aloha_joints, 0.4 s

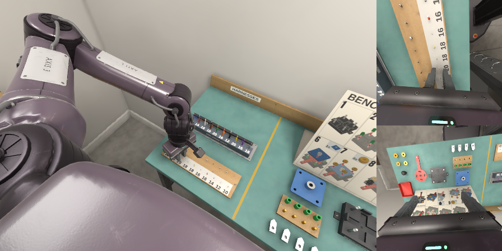R joints -25 140 23 98 -70 42 127, 482 -352 322, 0 0 -100, 0 100 0, 110. L joints 93 58 -124 122 -62 -15 -135, 344 238 22, 0 0 -100, -97 24 0, 17. Torso joints 821. Base. Head 35 54. Camera 115 42 641, 47 33 -81, 57 -82 0
[1.625, 1.021, -2.164, 2.133, -1.078, -0.258, -2.351, 0.16, -0.434, 2.444, 0.406, 1.709, -1.225, 0.730, 2.219, 1.00, 0.821, 0.000, 0.000, 0.000, 0.610, 0.949]

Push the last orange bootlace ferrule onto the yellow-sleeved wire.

[1.624, 1.021, -2.164, 2.132, -1.077, -0.259, -2.352, 0.00, -0.434, 2.444, 0.406, 1.710, -1.225, 0.730, 2.219, 1.00, 0.821, 0.000, 0.000, 0.000, 0.608, 0.949]
